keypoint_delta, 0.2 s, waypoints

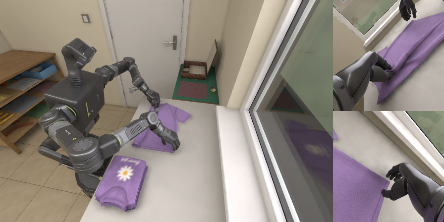R 23 704 515, 0 100 0, 98 0 -17, 41, tips 15 19 125, 21 75 125, 4 75 126, -13 76 121, -27 78 109. L -79 717 857, 24 96 -16, -79 29 54, 0, tips 15 -40 125, 22 -53 126, 3 -50 127, -13 -47 122, -28 -48 109. Base. Camera 749, 1 66 75, 100 -1 0

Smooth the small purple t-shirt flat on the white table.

R500500500t500499500i500499501m500500500r500500500l500500500 L500501500486503509494503504t507454470i496527486m502516490r500500500l500500500 B500500500
